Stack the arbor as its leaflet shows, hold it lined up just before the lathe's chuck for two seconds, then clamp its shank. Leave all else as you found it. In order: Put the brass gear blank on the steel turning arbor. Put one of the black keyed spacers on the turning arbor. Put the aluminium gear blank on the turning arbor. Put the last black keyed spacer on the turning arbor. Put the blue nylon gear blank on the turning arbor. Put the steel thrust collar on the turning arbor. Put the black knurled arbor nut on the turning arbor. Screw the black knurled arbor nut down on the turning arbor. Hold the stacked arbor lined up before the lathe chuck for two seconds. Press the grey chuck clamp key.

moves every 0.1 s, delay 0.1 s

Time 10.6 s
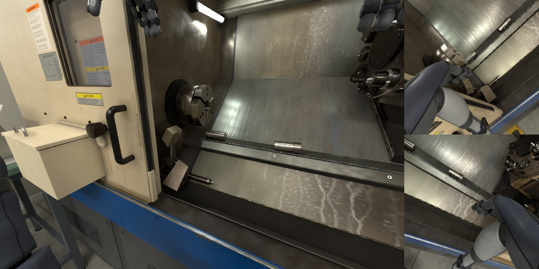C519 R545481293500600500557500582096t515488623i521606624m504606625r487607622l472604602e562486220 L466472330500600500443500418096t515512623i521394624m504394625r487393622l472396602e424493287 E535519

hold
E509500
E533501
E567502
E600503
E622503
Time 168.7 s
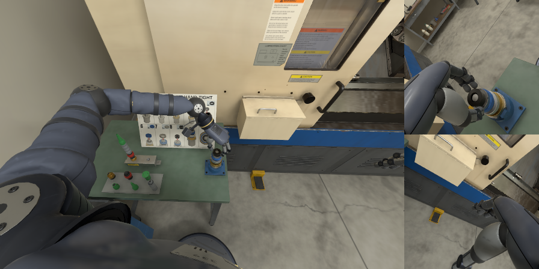C550 R618588283500600500520500598096t515488623i521606624m504606625r487607622l472604602e629582193 L516635339501600500410501543036t516479624i524428626m506428625r490459562l478461556e423564332 E522550

Lr500500502
L499500500t499496500i500505500m500504500r500501502l500500503
L500500500500501500500t499495500i500506500m500505500l500500502
L500500500500502500500t500495500i500506500m500505500
L500500500500503500500t500499500i500502500m500501500
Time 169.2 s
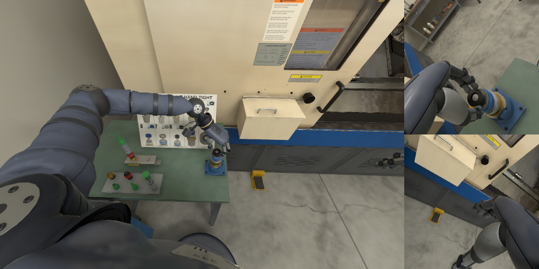C550 R618588283500600500520500598096t515488623i521606624m504606625r487607622l472604602e629582193 L516635339501600500409501542030t515476624i524431626m506431626r490460566l478461559e422564332 E522550

L500500500501505500500t501485496i499508497m500507497r500500499l500500499
L499500500501510500500t503470490i498515495m500513494r500500497l501500497
L499500500500514500500t504461484i497520493m499518492
L500500500500519500500t503463484r500500497l501499497
L499500500500522500500t502463484i497522493r500500497
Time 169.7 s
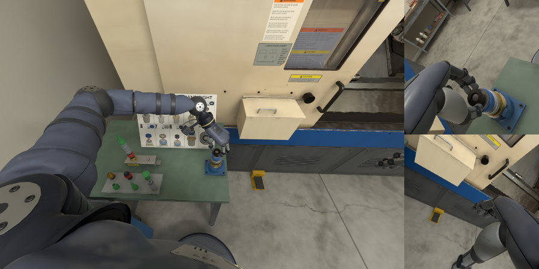C550 R618589283500600500520500598096t515488623i521606624m504606625r487607622l472604602e628582192 L516635339501600501416501555026t517473624i524433625m506433625r490460563l479461557e425566332 E522550

R499499500 L499500499500522501500i497523492r500500497l500500498
L499500499500519501500r500500497l500500498
L499499499500511500500
L499499499500504500500t498464484r500499497l500499498
hold
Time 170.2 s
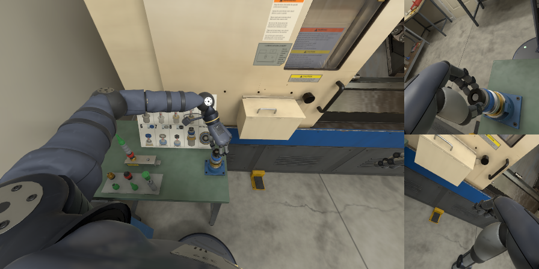C550 R618589283500600500520500598096t515488623i521606624m504606625r487607622l472604602e628581192 L516635339501600500439500579024t520472624i525433626m504435625r490460559l479460554e432568334 E522550

hold
R500500499 L500500499500498500500t498473490i497517495m501512495l500499499
L500500499500493500500t498490498i499506499m501504499l501500500
L499500499500483500500t500501500i500499500m500499500r500500501l500500501e484494497
L499500499500473500500t500502500i500498500m500498500l500501501
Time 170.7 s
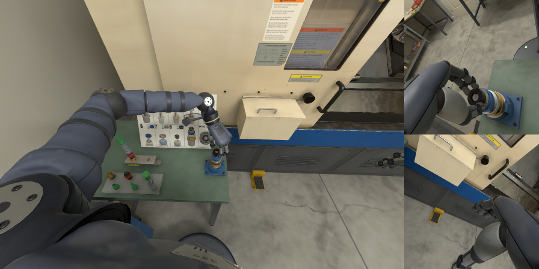C550 R618589283500600500520500598096t515488623i521606624m504606625r487607622l472604602e628582192 L516635339501600500435501576025t519473624i525432626m504434625r491459557l479459552e431568334 E522550

L499500500500471500500t501502500i500497500m500497500
L500500500500474499500t501503500i500496500m500497500
L500499500500484499500t498504500i499497500m501496500r500500502l500500502
Lt497502500m501497500r500502503l500500503
Lt497501500i499500499m501499500r500501505
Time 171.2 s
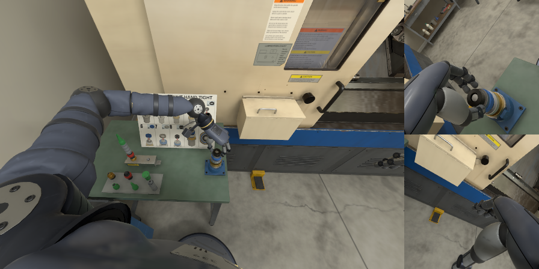C550 R618589283500600500520500598096t515488623i521606624m504606625r487607622l472604602e629582193 L516635339501600500409501542035t519478624i525428626m505429625r491459559l478460553e422565332 E522550

Lt498500500
Lm501501500r499499503l500500502
Lr500500502
L500501500r500500502l500500502
L500502500
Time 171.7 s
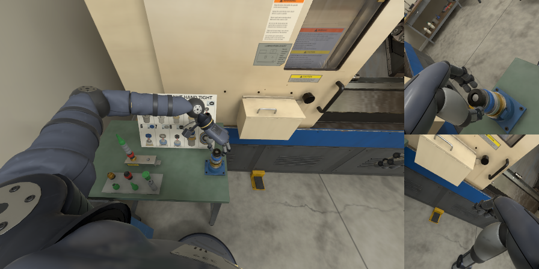C550 R618589283500600500520500598096t515488623i521606624m504606625r487607622l472604602e629582192 L516635339501600500409501542036t516479624i524428625m506428625r490460565l478460557e422565332 E522550

Lr500499501l501501502
hold
hold
L499500500500501500500t499495500i500504500m500505500
L499500500500502500500
L500500500500503500500t500495500i500504500m500505500
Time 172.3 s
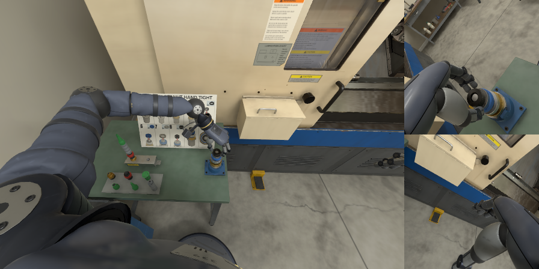C550 R618589283500600500520500598096t515488623i521606624m504606625r487607622l472604602e629582192 L516636339501600500409501542034t515478624i524429625m506430625r490460566l479461560e422565332 E522550

L500500500500505501500t500501500i500501500m500499500
L500500500500510501500t501486497i499505499m500507498r500500499l500500499
L500500500500514500500t502472490i498512496m500514494r500500497l500500497e510501503
L500500500500519500500t503467487i498515495m499517493
L500500500500522500500t501472490i499513497m499514495r500500497l501499497
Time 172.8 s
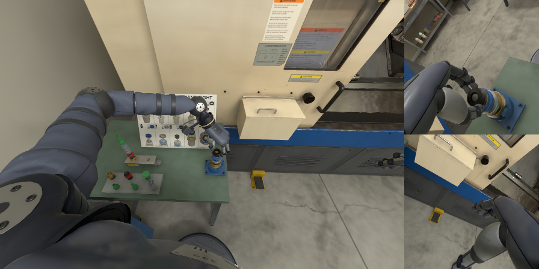C550 R618589283500600500520500598096t515488623i521606624m504606625r487607622l472604602e628582192 L516636339501600500416500555027t517473624i523432625m506432625r490460565l479461558e425566332 E522550

L500500499500522500500t499470488i499516496m500515494r500500497
L499500498500519500500t497467486i498518495m500516493l501499498
L499500498500511500500t497465485i498519494m500516493r500500497l500500498
Lt496465485l500500498
Lr499500497l500500498
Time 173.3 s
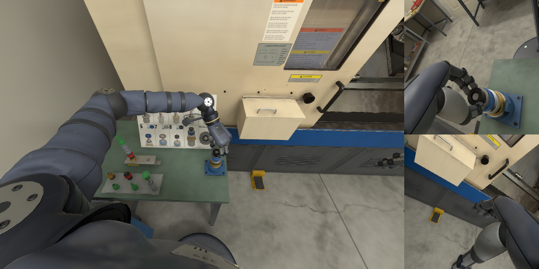C550 R618589283500600500520500598096t515488623i521606624m504606625r487607622l472604602e628582192 L516636339501600500439501579025t520472624i523431625m505435625r491460560l479460554e432568334 E522550

Lm501515493l500499498
Lt498473490i499515496m501512495
L498500498500498501500t499490498i500505499m500504499r500500501l500500501
L498500498500493501500t500501500i500499500m499499500e495495500
L497500498500483500500t501502500i500498500m499498500r501500501
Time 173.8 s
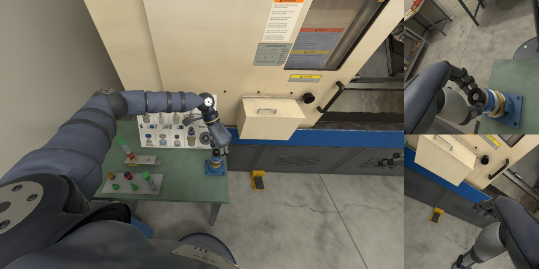C550 R618589283500600500520500598096t515488623i521606624m504606625r487607622l472604602e628582192 L516636339501600500437500578026t518474624i523431625m505434625r490460558l478459553e432568334 E522550

L498500499500473500500t501502500i500496500m500497500
L498500499500470500500t501502500i500496500m500497500
L500499500500474499500i500499500
L501499500500484499500i500502500
L501500500t500502500r500500501l500501501
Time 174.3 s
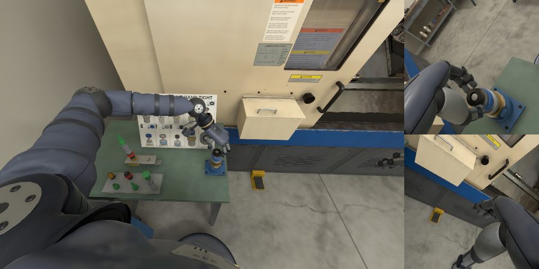C550 R618589283500600500520500598096t515488623i521606624m504606625r487607622l472604602e629582193 L516636339501600501410500544034t519477624i523427625m504430625r491460559l478460553e423566332 E522550

Lt498502500m501499500r499500503l501501503
Lt497501500m502499500r499500504l500501504
Lt497496500i501503500m502504500r499500506l500501505
L499500500500501500500t498495500i501504500r500500504
L499500500500502500500t499495500i500504500m500505500
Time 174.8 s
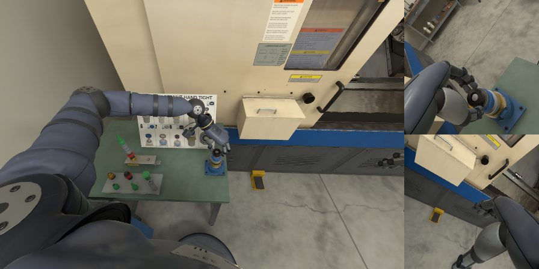C550 R618589283500600500520500598096t515488623i521606624m504606625r487607622l472604602e628582192 L516636339501600501409501542031t516476624i524430625m506431625r490460565l478461558e422565332 E522550

L500500500500503500500t499500500i500501500m500501500e504497502
L500500500500505500500t501486496i499507498m500507497r500500499l500499499
L500500500500510500500t503471490i498514496m500513494r500500497l501499498
L500500500500515500500t504462484i498519494m499518492l501499497
L499500500500519500500r500500497
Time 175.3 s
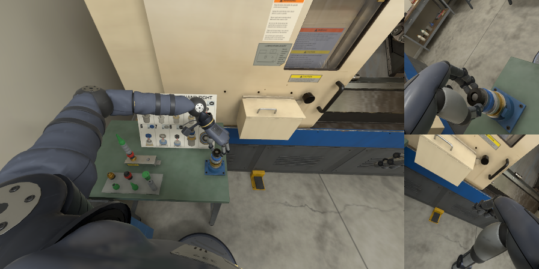C550 R618589283500600500520500598096t515488623i521606624m504606625r487607622l472604602e629582192 L516636339501600501415501552026t517473624i524432625m506433625r490460564l479461558e424565332 E522550

L500499499500522500500t501464484i497520494m500518493r500500497l500500498
L500499499500522501500i497520493r500500497l500500498
L499499499500519501500t497464484r500500497l500499498
L498500498500511500500
Lt495464484r500499497l500499498
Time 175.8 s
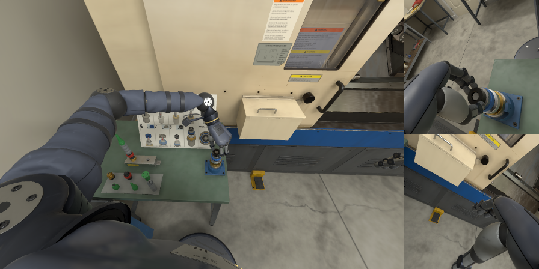C550 R618589283500600500520500598096t515488623i521606624m504606625r487607622l472604602e628582192 L516636339501600500438501578024t521472624i524432625m506434625r490460559l479460554e431568334 E522550

hold
L498500499500501501500
Lt494464484r500499499l500499498
hold
Lt495471488i498516495m500513494
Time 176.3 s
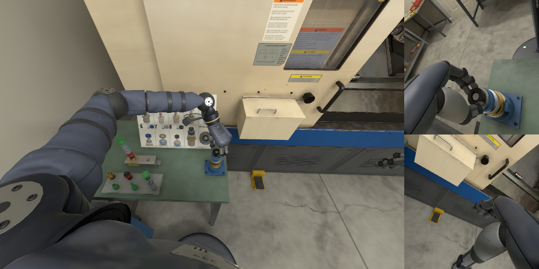C550 R618589283500600500520500598096t515488623i521606624m504606625r487607622l472604602e628582192 L516636339501600500439501579024t521472624i524432625m506434625r490459557l478458551e432568334 E522550

Lt494474491i498512498m500512495
Lt493491499i499494502m500500499r500505513l502504504
Lt494516502i500477502m500485502r499497543l503507524
L499500498t495534500i499467499m499470502r495461562l500489549
Lt498534499i498475497m499468500r499436547l494450550
Li498487497m499477499r499446519l491433524
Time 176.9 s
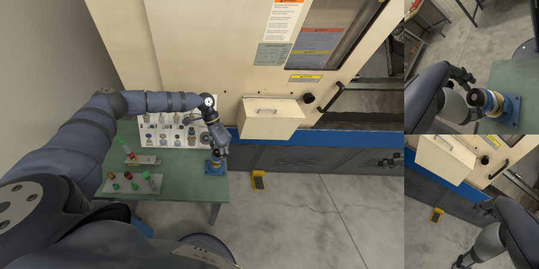C550 R618589283500600500520500598096t515488623i521606624m504606625r487607622l472604602e629582192 L516636339501600500439500579060t516488626i523408628m505418627r490454604l480465580e433568334 E522550

Lt500511497i499495498m499488498r499474501l495454501
Lr500489498
L500500501500499500500t500495500i500503500m500503499r499501499l500502501
L500500501500492500500t499489501i500510500m500512500r499510499l500507503e493496499
L500500500500484500500t499491501m500512500r500511500l500503502
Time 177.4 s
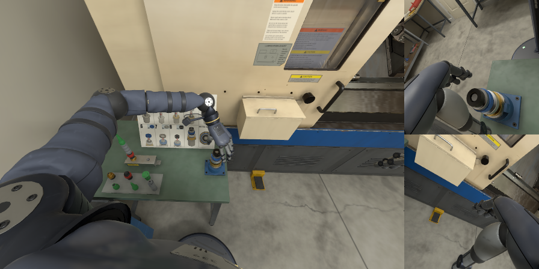C550 R618589283500600500520500598096t515488623i521606624m504606625r487607622l472604602e629582192 L516636339501600500439500579096t516509623i521400626m504395625r488398622l473401605e433568334 E522550

L499499500500473500500t500494500i500507498m500505500r500505500l500503501
L499500499500465500500t500496500i500501499m500505500r500502500
L499500500500462500500t500493500i500501500m500502500e475487494
L499500500500462499500t500483500i500506501m500506500
L500499500500465499500t500500501i500501500m500502500
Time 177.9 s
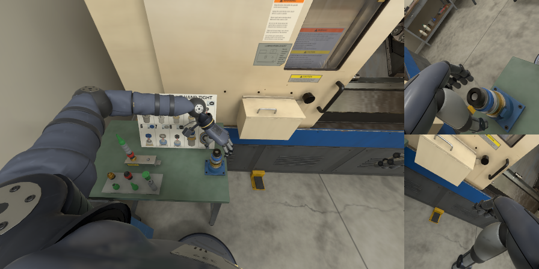C550 R618589283500600500520500598096t515488623i521606624m504606625r487607622l472604602e629582192 L516636339500600501408500539073t515497624i521409625m504408625r487409622l473411609e422564332 E522550

L501500498499468500500t500505500e488496496
L500500499499470500500m500499500
L500500500500471499500
L500505500500478499500
L500514499
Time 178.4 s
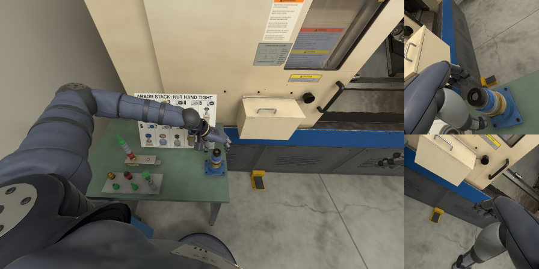C550 R618589283500600500520500598096t515488623i521606624m504606625r487607622l472604602e628582192 L516636339501600500402501481071t515496625i521410625m504410625r487409621l473411609e416562330 E522550

L501520500500497500500
L501523500
L501521500
L500517500
L499514499
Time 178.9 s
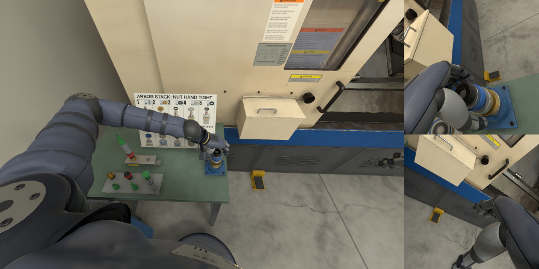C550 R618589283500600500520500598096t515488623i521606624m504606625r487607622l472604602e628582192 L516645339501600500404501472072t515496624i521410625m504410625r487409621l473411609e417569329 E522550

L500513499
L500510500
hold
L500501500
hold
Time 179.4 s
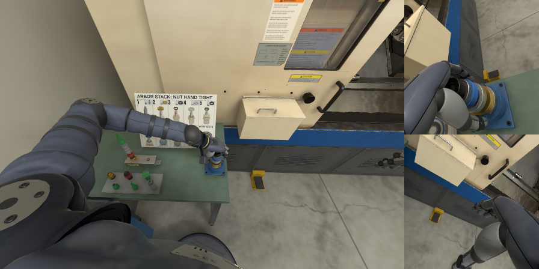C550 R618589283500600500520500598096t515488623i521606624m504606625r487607622l472604602e629582192 L516651339501600500404501472072t515496624i521410625m504410625r487409621l473411609e418573329 E522550

Li500502500m500501500r500501500l499499500
Lt500495500i500506500m500505500r500505500l499503500
Lr500505500
Lt500495500i500506500m500505500r500505500l500504500
Lt500496500i500505500m500505500r500505500l500504500
Lt500496500i500505500m500505500r500505500l500505500
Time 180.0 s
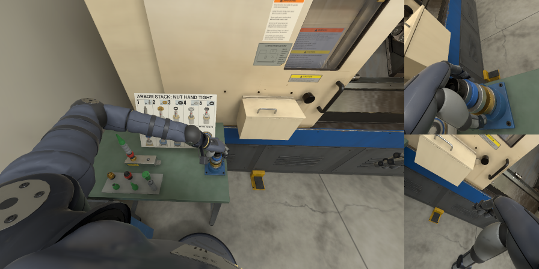C550 R618589283500600500520500598096t515488623i521606624m504606625r487607622l472604602e629582192 L516651339501600500404501472061t515492624i521417625m504415625r487414621l472415609e418573329 E522550

Lt500496500i500505500m500505500r500505500l500504500
Lt500496500i500505500m500505500r500505500l500504500
Lt500496500i500505500m500505500r500505500l500504500
Lt500496500i500499500m500505500r500505500l500504500
Lt500501500i500499500m500505500r500505500l500504500
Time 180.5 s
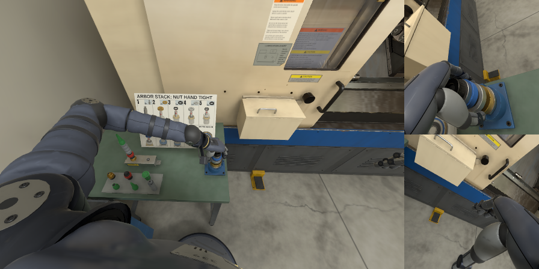C550 R618589283500600500520500598096t515488623i521606624m504606625r487607622l472604602e629582192 L516651339501600500404501472048t515486624i521423625m504423625r487423622l472422609e418573329 E522550

Lt500499500i500502500m500501500r500505500l500504500
Lt501482497i500510498m500504498
Lt502468492i500517497m500508497
Lt503461487i499521495m500511496
Lt503463488m501513496
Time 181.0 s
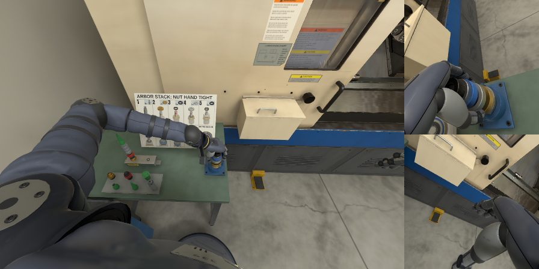C550 R618589283500600500520500598096t515488623i521606624m504606625r487607622l472604602e629582192 L516651338501600500404501472043t515483624i521425625m504424625r487429622l472427609e418573328 E522550

Lt503463488i499522495m501515496r500502500l500502500
Li499523494m501516496
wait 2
L500497500
L500494500
L501492501
L501489501
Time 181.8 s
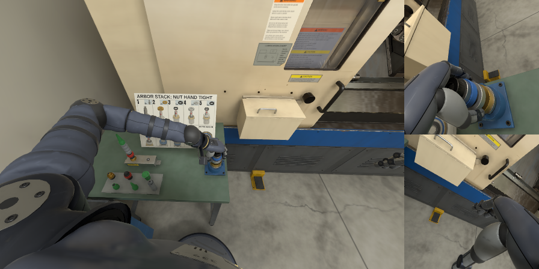C550 R618589283500600500520500598096t515488623i521606624m504606625r487607622l472604602e628582192 L516651338501600500404501472042t515481624i522425625m504424626r487431621l472429609e418573328 E522550

L500486499
R499499498 L500484498t504462487m501514496
L500482498
L500474498
L500471499
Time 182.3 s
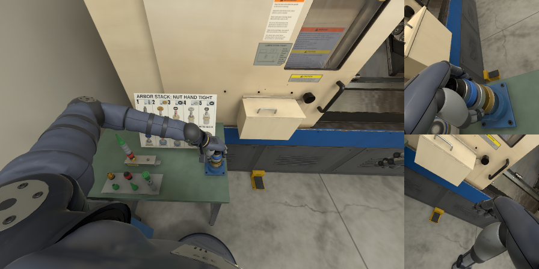C550 R618588283500600500520500598096t515488623i521606624m504606625r487607622l472604602e629581192 L516648338501600500404501472042t515481624i522425625m504423626r487431621l472429609e417571328 E522550

L500472499
L501476498
L501475498
L500475498
L500475498
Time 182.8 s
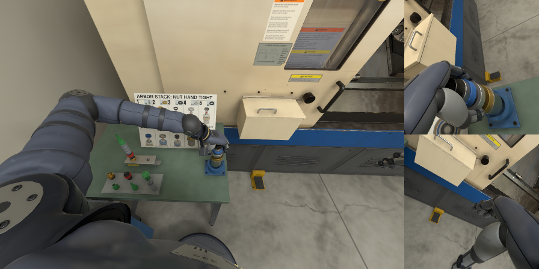C550 R618588283500600500520500598096t515488623i521606624m504606625r487607622l472604602e629581192 L516637338501600500404501472042t515481624i522424625m504423626r487431621l472429609e415566328 E522550

L501476497e500489501
L503477496e502489502
L508483492e508492504
L516491486e516501506
L523499482e523506508
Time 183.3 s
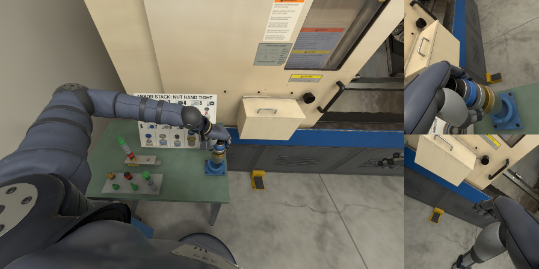C550 R618589283500600500520500598096t515488623i521606624m504606625r487607622l472604602e629582192 L518628337501600500404501472042t515481624i522424625m504423626r487431621l472429609e416562329 E522550

L526504480e526510508
L526505479e528514506
L526505479e528515505
L525505479e529513504
L525506479e531512503
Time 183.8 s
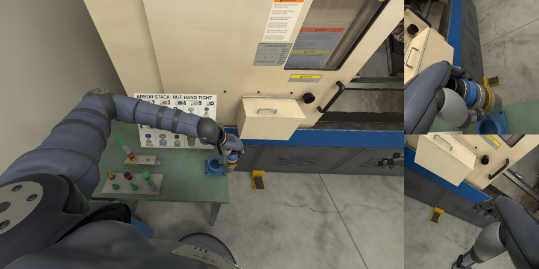C550 R618589283500600500520500598096t515488623i521606624m504606625r487607622l472604602e628582192 L531633327500600500404500472042t515481624i522424625m504423626r487431621l472429609e429569333 E522550

L525505480e530511502
L526505480e529511501
L526505479e530513499
L526505479e531513497
L525505479e530512496
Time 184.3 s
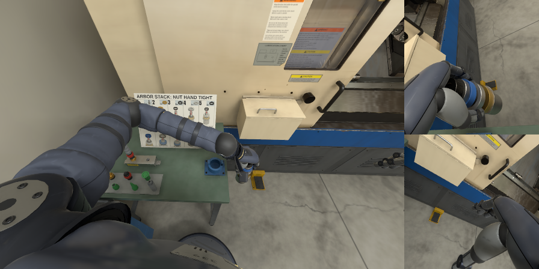C550 R618589283500600500520500598096t515488623i521606624m504606625r487607622l472604602e628582192 L545640317501600500404501472042t515481624i522424625m504423626r487431621l472429609e445576333 E522550

L525505480e530511495
R499499498 L523505480e528510494
L520503482e524508494
L513500488e518505495
L505496494e508501498
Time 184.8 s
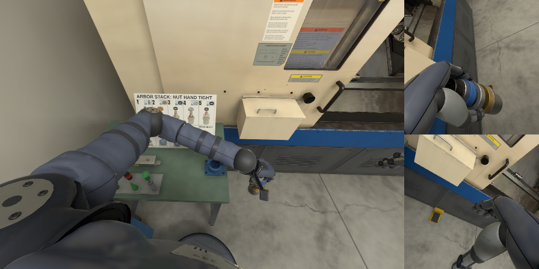C550 R618589283500600500520500598096t515488623i521606624m504606625r487607622l472604602e628582192 L558646307501600500404501472042t515481624i522424625m504423626r487431621l472429609e460583330 E522550

Le502498500
R497499499500500500500
hold
R499499498 L499494499
hold
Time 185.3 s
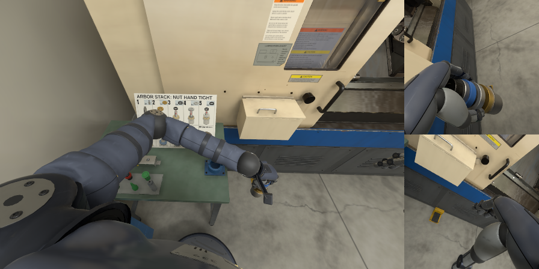C550 R618589283500600500520500598096t515488623i521606624m504606625r487607622l472604602e628582192 L560646306501600500404501472042t515481624i522424625m504424626r487431621l472429609e462584330 E522550

L500493498
hold
hold
hold
hold
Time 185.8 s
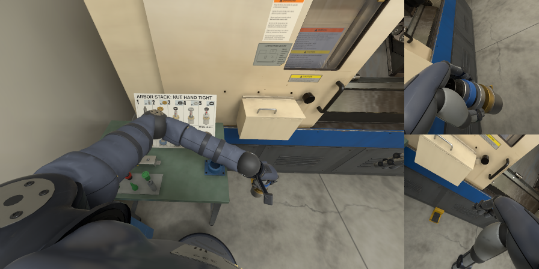C550 R618589283500600500520500598096t515488623i521606624m504606625r487607622l472604602e628582192 L560646306501600500404501472042t515481624i522424625m504424626r487431621l472429609e462584330 E522550

B500500496
B500500488
B500500478
B500500469
R500499497 B500500461
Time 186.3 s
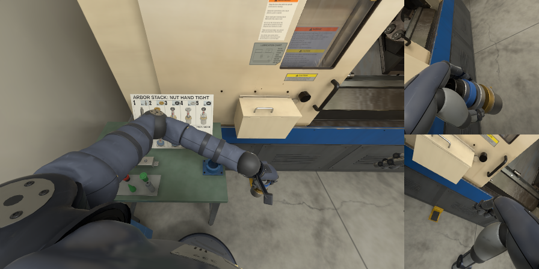C550 R618589283500600500520500598096t515488623i521606624m504606625r487607622l472604602e628582192 L560646306501600500404501472042t515481624i522424625m504424626r487431621l472429609e462584329 E522550

R500499497 B500500454
L500493498 B500500448
B500500441
R499499497 B500500435
B500500430
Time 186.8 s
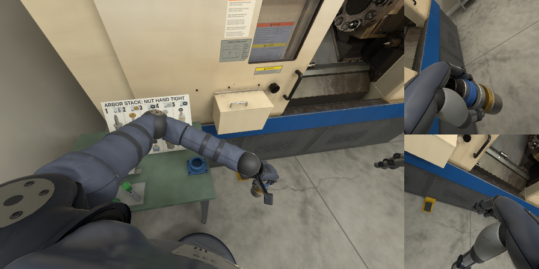C550 R618589283500600500520500598096t515488623i521606624m504606625r487607622l472604602e628582192 L560646306501600500404501472042t515481624i522424625m504424626r487431621l472429609e462584329 E522550

L500493497500501500500 B500500426
B500500422
B500500419
L499494499 B500500417
B500500416
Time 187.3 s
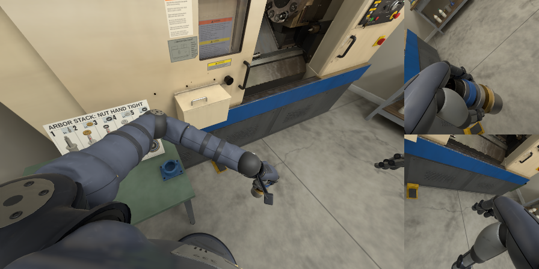C550 R618589283500600500520500598096t515488623i521606624m504606625r487607622l472604602e628582192 L560646306501600500404501473042t515481624i522424625m504424626r487431621l472429609e462584329 E522550

B500500416
B500500417
B500500419
B500500422
B500500425
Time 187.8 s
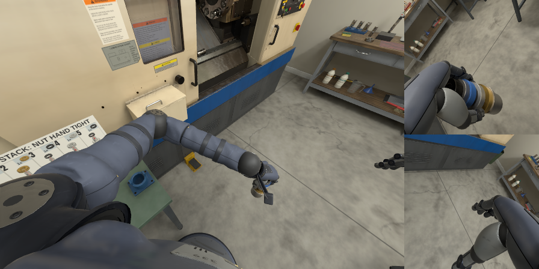C550 R618589283500600500520500598096t515488623i521606624m504606625r487607622l472604602e628582192 L560646306501600500404500473042t515481624i522424625m504424626r487431621l472429609e462584330 E522550

B500500429
B500500434
B500500441
R498499499 B500500447
B500500454
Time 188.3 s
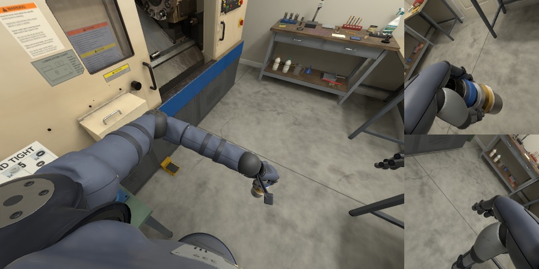C550 R618589283500600500520500598096t515488623i521606624m504606625r487607622l472604602e628582192 L560646306501600500404500473042t516481624i522424625m504424626r487431621l472429609e462584330 E522550

B500500461
L498493500 B500500469
R498499500 B500500478
B500500486
R497498500 L497494500
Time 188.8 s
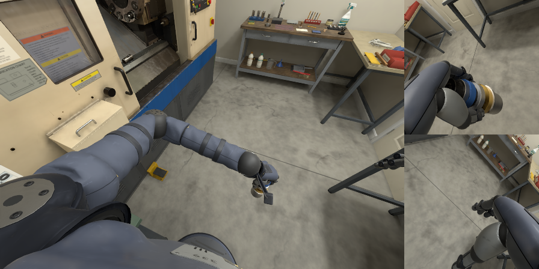C550 R618589283500600500520500598096t515488623i521606624m504606625r487607622l472604602e628582192 L560646306501600500404501473042t516481624i522424625m504424626r487431621l472429609e462584330 E522550

hold
R498499499 L498494499500499500500
hold
hold
hold
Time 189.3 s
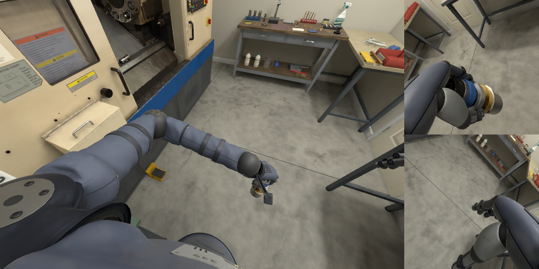C550 R618589283500600500520500598096t515488623i521606624m504606625r487607622l472604602e628582192 L560646306500600500404500472042t516481624i522424625m504424626r487431621l472429609e462584329 E522550

L499494499 B501500500
B503500501
B507500502
B511500504
B515500505
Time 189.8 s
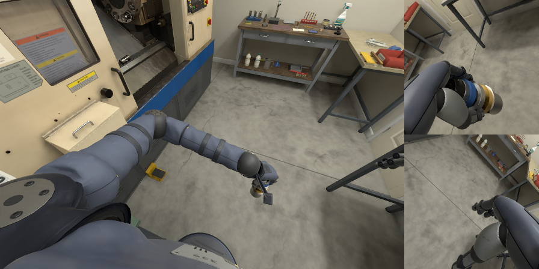C550 R618589283500600500520500598096t515488623i521606624m504606625r487607622l472604602e628582193 L560646306500600500404500472042t516481624i522424625m504424626r487431621l472429609e462584330 E522550

B519500507
B523500508
B526500509
B530500510
B533500512
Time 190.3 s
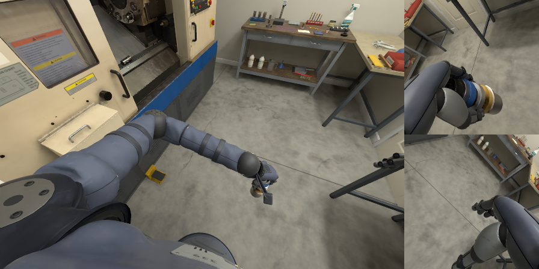C550 R618589283500600500520500598096t515488623i521606624m504606625r487607622l472604602e628582192 L559646306500600500404500472042t516481624i522424625m504424626r487431621l472429609e462584330 E522550

B537500513
B540501514
B543501515
B546501515
B550501515
